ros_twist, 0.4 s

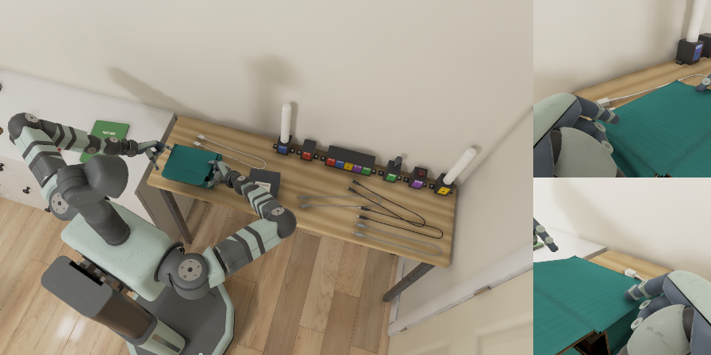R 470 56 87, -36 66 -66, 86 51 5, 61, tips 13 -10 103, 14 90 104, 6 37 63, -9 34 55. L 429 236 106, 1 -73 -68, -100 -4 3, 60, tips 12 10 103, 12 -89 104, 5 -36 62, -8 -34 56. Base. Camera -72 -525 1495, 40 24 -88, 52 -86 0

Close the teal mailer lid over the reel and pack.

right_twist: {linear: {x: 0.001, y: -0.001, z: -0.001}, angular: {x: 0.00, y: 0.00, z: 0.00}}
right_gripper: {position: 0.060}
right_thumb: {thumb_x: 0.000, thumb_y: 0.000, thumb_z: 0.000}
right_index: {index_x: 0.000, index_y: 0.000, index_z: 0.000}
right_middle: {middle_x: 0.000, middle_y: 0.000, middle_z: 0.000}
right_ring: {ring_x: 0.000, ring_y: 0.000, ring_z: 0.000}
left_twist: {linear: {x: 0.134, y: -0.030, z: 0.007}, angular: {x: 0.54, y: 0.70, z: 0.26}}
left_gripper: {position: 0.060}
left_thumb: {thumb_x: 0.000, thumb_y: 0.000, thumb_z: 0.000}
left_index: {index_x: 0.000, index_y: 0.000, index_z: 0.000}
left_middle: {middle_x: 0.000, middle_y: 0.000, middle_z: 0.000}
left_ring: {ring_x: 0.000, ring_y: 0.000, ring_z: 0.000}
cmd_vel: {linear: {x: 0.000, y: 0.000}, angular: {z: 0.000}}
